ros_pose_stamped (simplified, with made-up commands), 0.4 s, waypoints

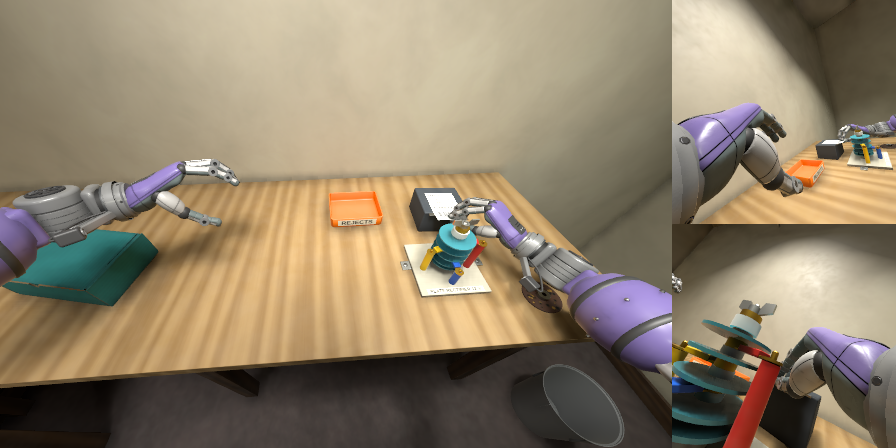R 562 -299 83, 60 62 -51, 49 22 84, 0, tips 15 42 123, 21 52 125, 4 55 124, -12 57 121. L 493 216 198, 16 -77 -62, -59 43 -68, 70, tips 15 -4 124, 21 -89 125, 4 -89 125, -13 -89 121. Base. Head 0 46. Camera 163 0 476, 69 0 -72, 0 -100 0
right_pose: {position: {x: 0.5622, y: -0.2985, z: 0.0829}, orientation: {x: 0.404, y: 0.770, z: 0.474, w: 0.142}}
right_gripper: {position: 0.0000}
right_thumb: {thumb_x: 0.0151, thumb_y: 0.0417, thumb_z: 0.1229}
right_index: {index_x: 0.0208, index_y: 0.0522, index_z: 0.1252}
right_middle: {middle_x: 0.0038, middle_y: 0.0553, middle_z: 0.1240}
right_ring: {ring_x: -0.0125, ring_y: 0.0571, ring_z: 0.1208}
left_pose: {position: {x: 0.4930, y: 0.2162, z: 0.1975}, orientation: {x: 0.315, y: -0.843, z: 0.431, w: 0.066}}
left_gripper: {position: 0.0699}
left_thumb: {thumb_x: 0.0149, thumb_y: -0.0040, thumb_z: 0.1245}
left_index: {index_x: 0.0207, index_y: -0.0888, index_z: 0.1255}
left_middle: {middle_x: 0.0039, middle_y: -0.0890, middle_z: 0.1251}
left_ring: {ring_x: -0.0128, ring_y: -0.0895, ring_z: 0.1215}
base: {forward: 0.0000, left: 0.0000, turn_left: 0.000}
head: {pan: -0.001, tilt: 0.804}

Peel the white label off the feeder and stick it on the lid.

right_pose: {position: {x: 0.5611, y: -0.2990, z: 0.1276}, orientation: {x: 0.365, y: 0.734, z: 0.539, w: 0.193}}
right_thumb: {thumb_x: 0.0160, thumb_y: 0.0455, thumb_z: 0.1217}
right_index: {index_x: 0.0207, index_y: 0.0452, index_z: 0.1229}
right_middle: {middle_x: 0.0040, middle_y: 0.0538, middle_z: 0.1236}
right_ring: {ring_x: -0.0125, ring_y: 0.0569, ring_z: 0.1207}
left_pose: {position: {x: 0.4931, y: 0.2160, z: 0.1976}, orientation: {x: 0.315, y: -0.843, z: 0.431, w: 0.066}}
left_gripper: {position: 0.0698}
left_thumb: {thumb_x: 0.0149, thumb_y: -0.0048, thumb_z: 0.1245}
left_index: {index_x: 0.0207, index_y: -0.0887, index_z: 0.1254}
left_middle: {middle_x: 0.0040, middle_y: -0.0888, middle_z: 0.1251}
left_ring: {ring_x: -0.0127, ring_y: -0.0888, ring_z: 0.1215}
base: {forward: 0.0002, left: -0.0001, turn_left: 0.000}
head: {pan: 0.000, tilt: 0.804}
